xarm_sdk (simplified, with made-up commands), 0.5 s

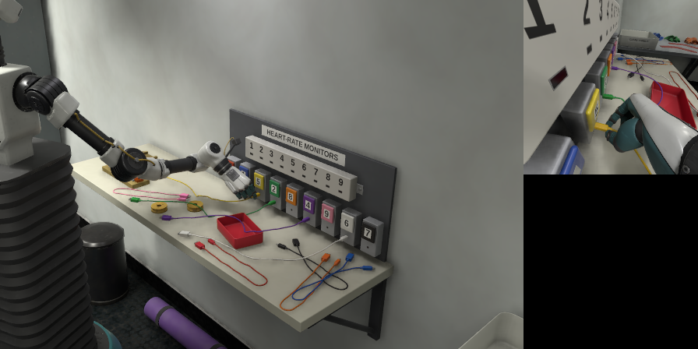R 428 -689 912, 44 -28 -85, -53 -85 0, 0, tips 10 39 123, 16 57 126, 6 45 63, -10 43 56, -22 41 51. Base. Camera -1259 -1502 1829, 83 38 -41, 42 -91 1
arm.set_servo_cartesian([428.5, -689.3, 912.0, 179.8, -31.6, -31.8])
arm.set_gripper_position(0)
arm.move_thumb(10.0, 39.1, 122.7)
arm.move_index(15.9, 56.5, 125.7)
arm.move_middle(6.4, 44.9, 62.8)
arm.move_ring(-9.9, 43.4, 55.7)
arm.move_little(-21.7, 41.5, 50.9)
base.move(0.0, 0.0, 0.0)

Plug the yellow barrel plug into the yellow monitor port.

arm.set_servo_cartesian([439.0, -690.8, 914.8, 180.0, -32.3, -32.5])
arm.set_gripper_position(4)
arm.move_thumb(18.6, 67.5, 108.9)
arm.move_index(23.0, 24.1, 108.5)
arm.move_middle(6.4, 44.8, 62.6)
arm.move_ring(-10.0, 43.7, 55.5)
arm.move_little(-20.9, 40.6, 51.6)
base.move(0.1, 0.0, 0.0)
